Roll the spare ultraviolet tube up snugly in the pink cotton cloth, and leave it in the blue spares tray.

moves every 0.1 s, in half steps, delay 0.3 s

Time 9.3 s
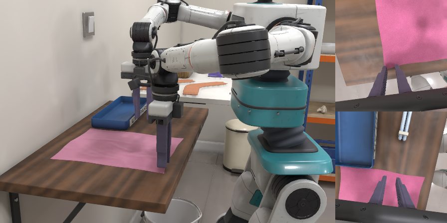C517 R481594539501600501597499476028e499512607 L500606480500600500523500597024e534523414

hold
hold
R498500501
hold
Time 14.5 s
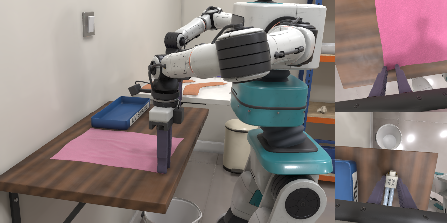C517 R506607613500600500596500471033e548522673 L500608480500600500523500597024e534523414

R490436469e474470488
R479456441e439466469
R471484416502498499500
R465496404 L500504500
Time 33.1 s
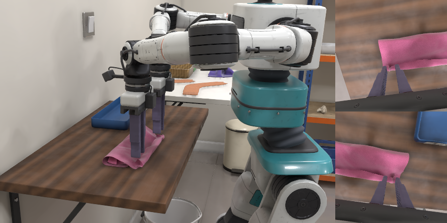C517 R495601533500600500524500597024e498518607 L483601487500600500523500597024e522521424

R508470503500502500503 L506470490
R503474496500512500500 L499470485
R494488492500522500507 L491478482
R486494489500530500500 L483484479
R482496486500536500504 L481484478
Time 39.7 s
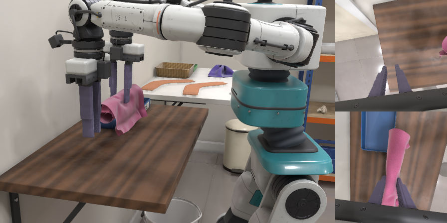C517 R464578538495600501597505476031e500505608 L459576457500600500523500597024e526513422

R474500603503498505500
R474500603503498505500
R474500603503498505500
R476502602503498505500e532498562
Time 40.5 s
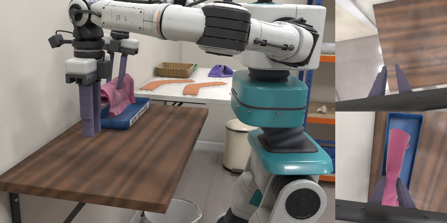C517 R453578585486599503597515479031e512507642 L459576457500600500523500597024e526513422

R494500520
R498498505503500501500
hold
hold
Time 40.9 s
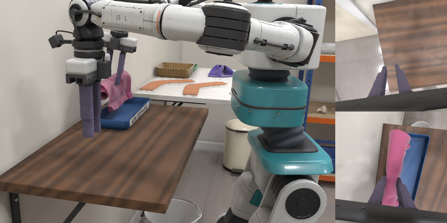C517 R449578598484599503597517481031e515508647 L459576457500600500523500597024e526513422

R500500500
hold
hold
hold
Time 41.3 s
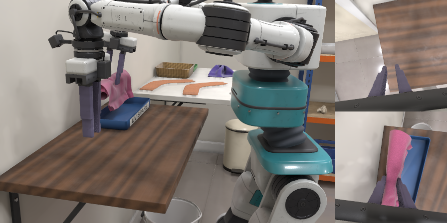C517 R449578598483598504597517481031e515508647 L459576457500600500523500597024e526513422

hold
hold
hold
hold
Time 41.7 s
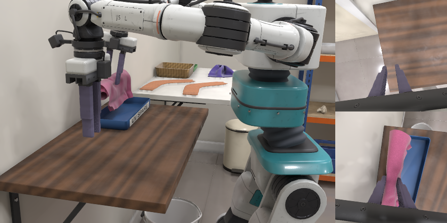C517 R449578598483598504597517481031e515508647 L459576457500600500523500597024e526513422

hold
R499516498
R499532498
R501546497
R506556495497500499500
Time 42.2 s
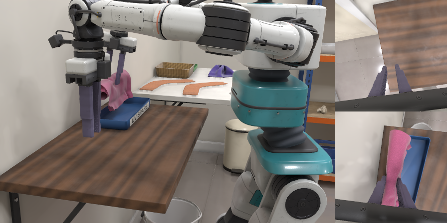C517 R449578598483598504597517481031e515508647 L459576457500600500523500597024e526513422

R515554495497500495500
R524546495498500492500
R530538493498500490500
R531534494498500490500
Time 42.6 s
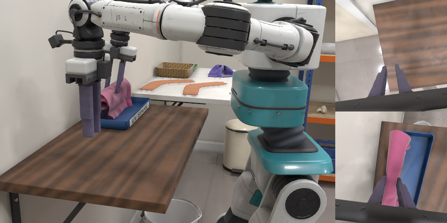C517 R450589597484599503597516481031e514513647 L459576457500600500523500597024e526513422

R531532494498500490500
R531530494498500490500
R526526494498500490500
R522524496498500492500
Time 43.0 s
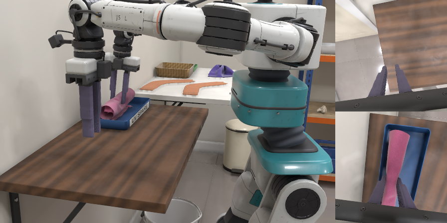C517 R457598596492600501598509480031e514517648 L459576457500600500523500597024e526513422

R518522496499500494500
R516520497500500496523
R508512498e499496498
R503506501499500498500
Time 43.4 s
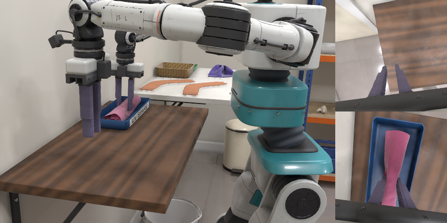C517 R462603595498600500598502480031e514519648 L459576457500600500523500597024e526513422

hold
hold
hold
hold
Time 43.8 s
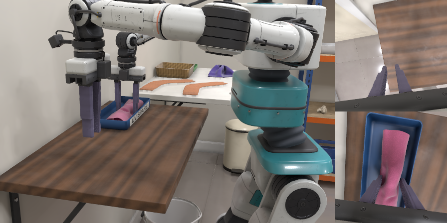C517 R464606594500600500598500480054e514519647 L459576457500600500523500597024e526513422

hold
R500486500
R500468500
R503446501
R506428504
R519418511
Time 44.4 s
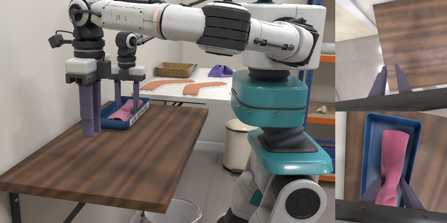C517 R464604594500600500598500480054e514518648 L459576457500600500523500597024e526513422

R530416517
R535422519
R534432519
R525450515
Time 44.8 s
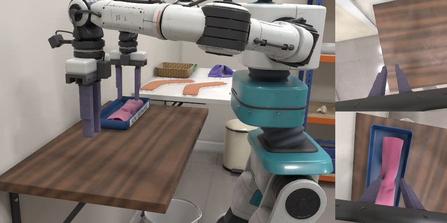C517 R467587596500600499598500480054e519511652 L459576456500600500523500597024e526513422

R516466510
R509484505
hold
hold
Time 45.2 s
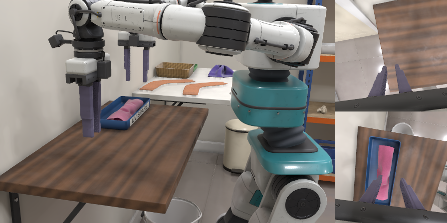C517 R473574599499600499598500480054e524507656 L459576457500600500523500597024e526513422

hold
hold
hold
hold
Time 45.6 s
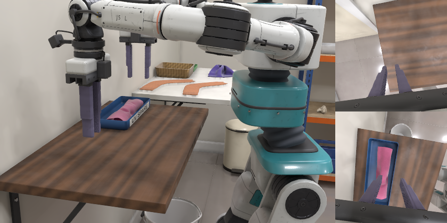C517 R474573600500600500598500480054e524507656 L459576457500600500523500597024e526513422

hold
hold
hold
hold
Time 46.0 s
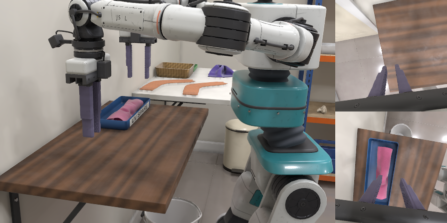C517 R474573600500600500598500480054e524507656 L459576457500600500523500597024e526513422

hold
hold
hold
hold
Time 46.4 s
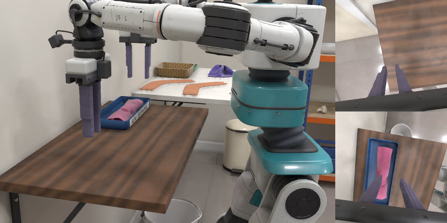C517 R474573600500600500598500480054e524507656 L459576457500600500523500597024e526513422

done
